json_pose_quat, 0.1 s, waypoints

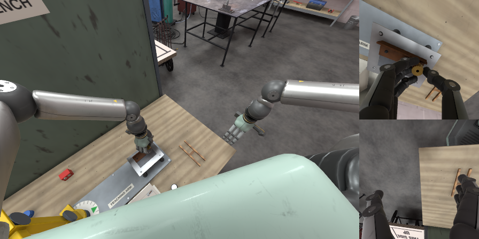R 376 -421 215, 15 -8 -99, -48 86 -14, 126, tips 0 -86 138, 23 85 140, 0 85 140, -23 84 140. L 450 68 139, -2 -1 -100, 75 -66 -1, 18, tips 0 16 144, 23 -9 144, 0 -20 147, -23 -9 144. Base. Camera 124 -23 834, 54 -16 -83, -28 -96 0
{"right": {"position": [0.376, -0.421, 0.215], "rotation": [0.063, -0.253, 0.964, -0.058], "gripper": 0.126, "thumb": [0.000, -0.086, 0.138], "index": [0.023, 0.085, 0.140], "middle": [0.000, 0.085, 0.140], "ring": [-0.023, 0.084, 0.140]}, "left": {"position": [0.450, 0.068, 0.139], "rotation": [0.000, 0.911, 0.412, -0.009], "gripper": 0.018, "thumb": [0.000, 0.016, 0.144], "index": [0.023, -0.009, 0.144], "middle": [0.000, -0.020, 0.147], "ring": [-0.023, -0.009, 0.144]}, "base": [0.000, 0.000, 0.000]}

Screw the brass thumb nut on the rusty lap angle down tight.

{"right": {"position": [0.375, -0.421, 0.216], "rotation": [0.061, -0.252, 0.964, -0.052], "thumb": [0.000, -0.087, 0.138], "middle": [0.000, 0.086, 0.140], "ring": [-0.023, 0.085, 0.140]}, "left": {"position": [0.449, 0.068, 0.139], "rotation": [0.000, 0.959, 0.285, -0.006], "gripper": 0.004, "thumb": [0.000, 0.003, 0.138], "middle": [0.000, -0.005, 0.142]}}
